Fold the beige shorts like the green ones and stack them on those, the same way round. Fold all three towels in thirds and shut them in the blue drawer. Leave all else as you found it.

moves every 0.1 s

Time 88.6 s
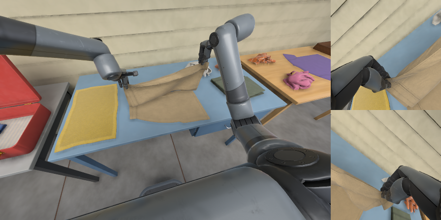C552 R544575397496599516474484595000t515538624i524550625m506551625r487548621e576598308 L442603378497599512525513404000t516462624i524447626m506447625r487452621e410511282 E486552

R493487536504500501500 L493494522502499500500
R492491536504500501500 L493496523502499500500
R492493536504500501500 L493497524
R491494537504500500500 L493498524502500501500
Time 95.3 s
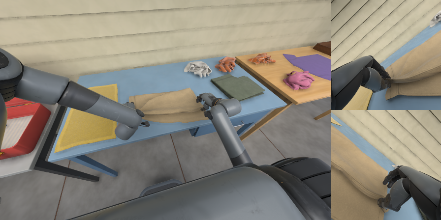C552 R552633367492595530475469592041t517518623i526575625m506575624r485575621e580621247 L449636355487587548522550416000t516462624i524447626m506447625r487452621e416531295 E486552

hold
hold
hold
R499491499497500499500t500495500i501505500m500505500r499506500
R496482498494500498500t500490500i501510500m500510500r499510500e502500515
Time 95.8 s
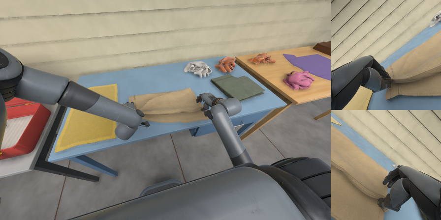C552 R552631367493596528475471592042t517518624i526576625m506576624r485576621e581621249 L449636355487587548522550416000t516462624i524447626m506447625r487452621e416531295 E486552

R488477495492500498500
R478478490491500498500
R468485487492500498500
R464492486495500498500
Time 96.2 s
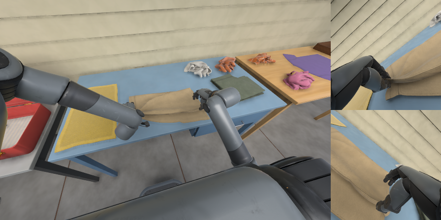C552 R543623363496598517475483595060t517509624i527585625m506585624r484585621e580621257 L449636355487587548522550416000t516462624i524447626m506447625r487452621e416531295 E486552

R469496488497499499500
R477498491498499500500
R488500495
hold
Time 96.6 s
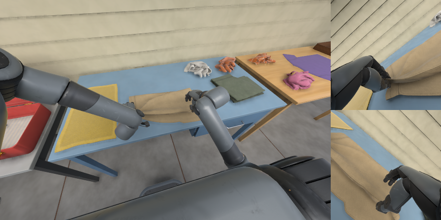C552 R534622358497599514474486596060t517509624i527585625m506585624r484585621e577622259 L449636355487587548522550416000t516462624i524447626m506447625r487452621e416531295 E486552

hold
R500500500
L500500499
L501503498
L501505497
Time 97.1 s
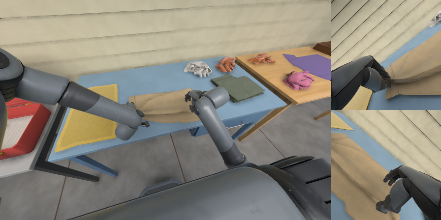C552 R533622358496599514474486595060t517509624i527585625m506585624r484585621e577623259 L449636355487587548522550416000t515462624i524447626m506447625r487452621e416532295 E486552

L500504498
L500501499
hold
hold
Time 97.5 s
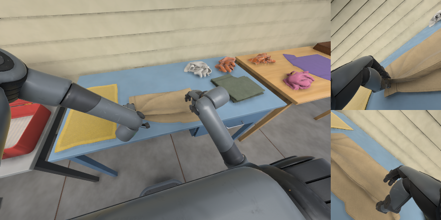C552 R533622358496599514474486595060t517509624i527585625m506585624r484585621e577623259 L449637354487587548522550416000t515462624i524447626m506447625r487452621e416532295 E486552

L500499498t505472487i499517493m500507496r500498500
L501498496499500500500t503488495i500501499m500497499r499490501
L501498496498500499500t501508499i501489500m500486500r499485501
L501498496498500499500t501515500i502484500m500488500r498483500
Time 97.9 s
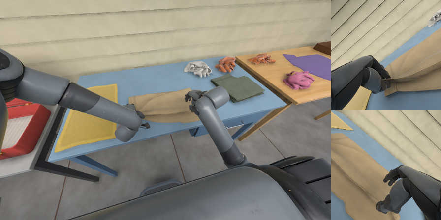C552 R533622358496599514474486595060t517509624i527585625m506585624r484585621e577623259 L449637353488588547523548415006t516463623i524442626m506439625r486441622e416532295 E486552

L500498496498500500500t501518500i502484499m500486500
L501499496498500500500t500511500i501490499m500493500r499492499
L501499496498500499500i500497499r500495500
L501498496498500499500
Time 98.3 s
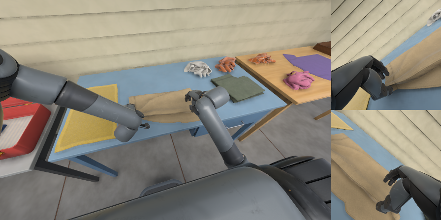C552 R533622358496599514474486595060t517509624i527585625m506585624r484585621e577623259 L450636351489589544523545414031t517477623i526430625m506430625r485431621e415530294 E486552

L501498496
L501498496498500500500t500499500
L501498496
L501498497498500500500
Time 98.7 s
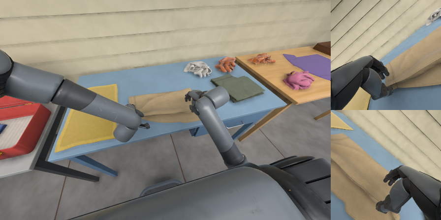C552 R533622358496599514474486595060t517509624i527585625m506585624r484585621e577623259 L450635349489590542523543413030t517476623i526430624m506429625r485430621e415528294 E486552

hold
L500500499
hold
hold
R502501502498500500500t500504500i500498500m500497500r500497500 L502493496497500499500t500498500i500502500m500503500r500503500
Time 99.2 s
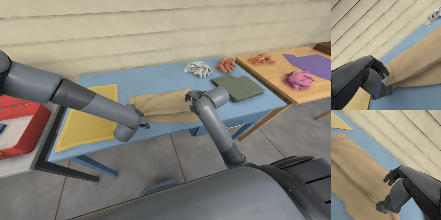C552 R533622358496599514474486595060t517509624i527585625m506585624r484585621e577623259 L450635349489591541523542412030t517476623i526430624m506429625r485430621e415528293 E486552

R504503505497500499500t500507500i500496500m500495500r500495500 L504486493493500498500t500496500i500504500m500505500r500505500
R505505508496500499500i500496500 L507482493490500497500t500496500i500504500m500505500r500505500
R506507509495500499500t500505500i500495500m500495500r500495500 L512483494487500497500t500496500i500504500m500505500r500506500
R506507509496499498500t500504500i500495500m500495500r500495500 L521488502487504498500t500497500i500504500m500505500r500505500
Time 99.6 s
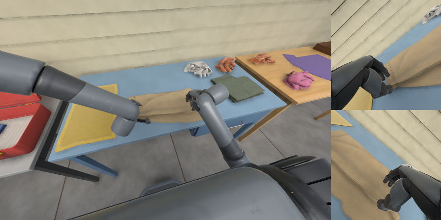C552 R535625361498600507474492596049t517515624i527581625m506580624r484580621e577622264 L454629346493596528525529408021t517472623i525434624m506435625r486435621e414519289 E486552

R504506508497497499500i500495500m500495500r500495500 L530495510489509498500t500497500i500504500m500505500r500506500
R503505507497497499500t500503500i500495500m500495500r500495500 L537499514491511498500t500496500i500504500m500505500r501506500
R502506505497497499500t500503500i499495500m500496500r500495500 L540500517492510499500t500496500i500504500m500505500r501506500
R502507504498496499500t500504500i499495500m500496500r500495500 L541500518492510499500t500496500i500504500m500506500r501506500
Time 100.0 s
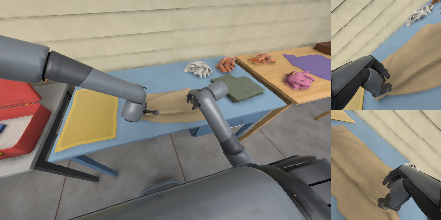C552 R537627364500600503469497595039t517518624i526574625m506574624r485574621e578621267 L469628351498599515512515402012t517468623i525439625m506441625r487443621e420518291 E486552

R502508505498497499500t500504500i499494500m500496500r500495500 L540501518492510499500t500496500i500505500m500506500r501506500
R502513505498498500500t500504500i499494500m500496500r500495500 L535509517492508499500t500496500i500505500m500506500
R502519504t500504500i499494500m500496500r500495500 L527519516493505499500t500496500i500505500
R501519503500499500500t500504500i499494500m500496500r500495500 L517523511495502499500t500496500i500505500e516521511
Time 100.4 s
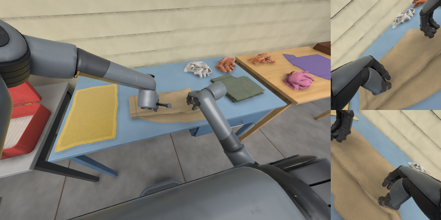C552 R538633366500600500466500594029t517523624i525567625m506569624r486567621e578621268 L484632358500600503500503400001t517464623i524445625m506448625r487449621e429524297 E486552

R500514502t500504500i499494500m500496500r500495500 L509521507497500499500t500496500i500504500
R500507500t500504500i499494500m500496500r500495500 L503512503t500496500
Rt500505500i499494500m500496501r500495500 Lt500496499i500503499m500503499r500503500
Rt499505500i499494500m500496501r500495500 Lt502485494i499510496m500506497r500504500
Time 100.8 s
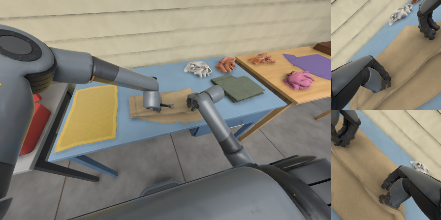C552 R538637367500600500465500594018t517528624i525560625m506564625r486561621e578621267 L487637360500600500500500400000t517460624i524448625m506449625r487449621e432529299 E486552

Rt499505500i499493500m500495500r500495500 Lt503475489i499515493m500509496
Rt500505500i499493500m500494500r500495500 L500500500t504474488i499516493m500509496
Rt500505500i499493499m500494499r500495500 Lt504476488
Rt500506500i499493498m500494500r500495500
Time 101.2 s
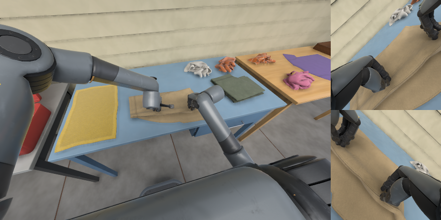C552 R538637367500600500465500594006t517533624i524552625m506558625r487555621e578621267 L487637360500600500500500400000t516456622i524449625m506452624r487453621e432529299 E486552

Rt500506500m500494500r500495500 Li499517493
Rt500506500m500495500r500495500 Lt504477489i499517492
Rt500506500m500494500r500495500
Rt500507500m500494500
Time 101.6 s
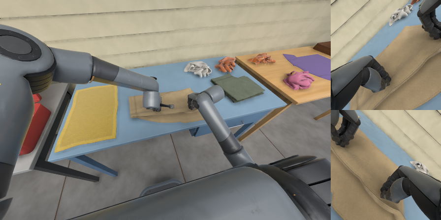C552 R538637367500600500465500594000t516538625i524549624m506551625r487549621e578621267 L487637360500600500500500400000t516456622i524449625m506452624r487453621e432529299 E486552

Rt501508499
Rt502512496i500495498m500497498
R500501500t503523491i499488495m500494496 L500502500
R500502500t504532485i499482492m500491494 L500504499
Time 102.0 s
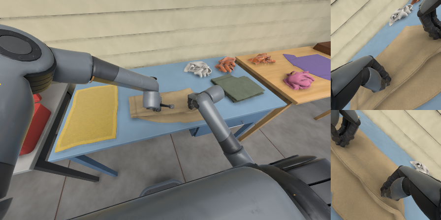C552 R538637367500600500465500594000t516541624i524550625m506549625r487548621e578621267 L487638360500600500500500400000t516456622i524449625m506452624r487453621e432529299 E486552

R501504498i498481492 L500506498
R501506496 L501507497
R501505494 L501506495
R502502492 L502503493
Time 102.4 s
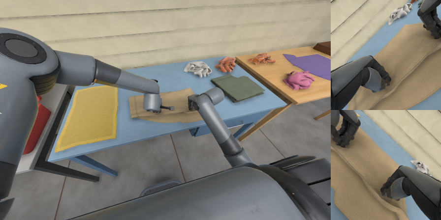C552 R538639365500600500465500594000t515543624i524549624m506549625r487548621e578621264 L487640359500600500500500400000t516456622i524449625m506452624r487453621e433530299 E486552

R503500490 L502501492
R503501490 L502500492
R503500490 L501500491
R503500490 L501501492
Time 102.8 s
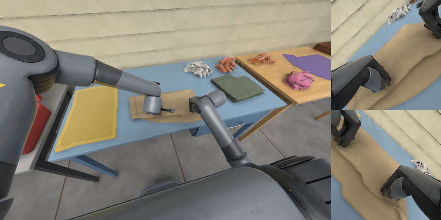C552 R539639361500600500465500594000t515543624i524549624m506549625r487548621e579621260 L488640355500600500500500400000t516456622i524449625m506452624r487453621e433529299 E486552

R503500491 L501501492
R503500491m500490495 L502500492
R502500492 L501500492
R502500494 L501500494
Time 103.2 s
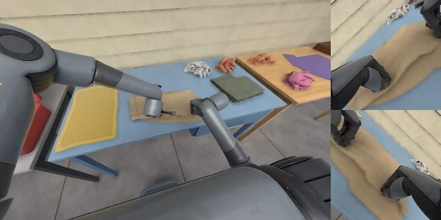C552 R541639357500600500465500594000t515543624i524549624m506549625r487548621e580621256 L488641352501600500500500400000t516456622i524449625m506452624r487453621e433528299 E486552

R501500496
hold
Rt506530486
hold
hold
R500500500
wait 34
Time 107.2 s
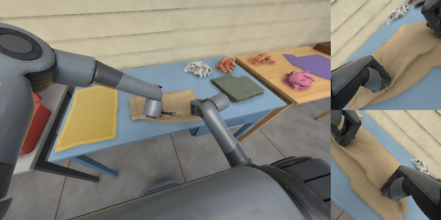C552 R541639356500600500465500594000t515543624i524549624m506549625r487548621e581621255 L489641351500600500500500400000t516456622i524449625m506452624r487453621e433528299 E486552

R500500500499500500500
R499500502496500499500
R499500503493500497500
R499501503490500496500
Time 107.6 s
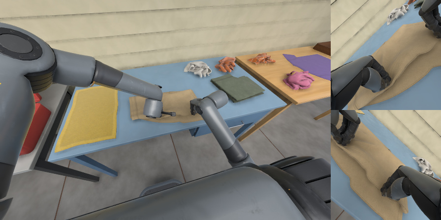C552 R541639357503600493466508594000t515543624i524549624m506549625r487548621e581621259 L489640351500600500500500400000t516456622i524449625m506452624r487453621e433528299 E486552

R499501502489500496500
R501500497492500497500
R503500492
R504500489 L500500499
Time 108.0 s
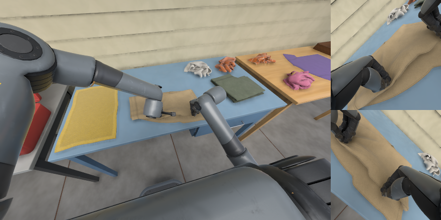C552 R542640355507598484466518592000t515543624i524549624m506549625r487548621e581620264 L489641351500600500500500400000t516456622i524449625m506452624r487453621e433528299 E486552

R504499488
R503500489
R503500489
R503500489
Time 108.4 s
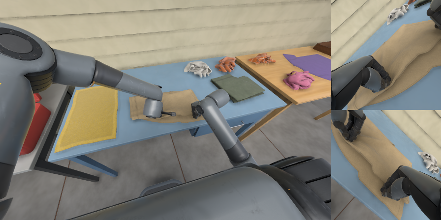C552 R543639350507598484466517592000t515543624i524549624m506549625r487548621e582620259 L489641351500600500500500400000t516456622i524449625m506452624r487453621e433528299 E486552

R503500489
R503500492
R502500494
hold
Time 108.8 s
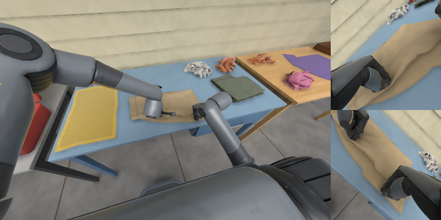C552 R544640346506598484466517592000t515543624i524549624m506549625r487548621e583620256 L489641351500600500500500400000t516456622i524449625m506452624r487453621e433528299 E486552

R500500499
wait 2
Rt502499500i500502500m500502499r500504500
Rt501498500i500503501m500503500
Rt502510496i500495498m500498498r500501500
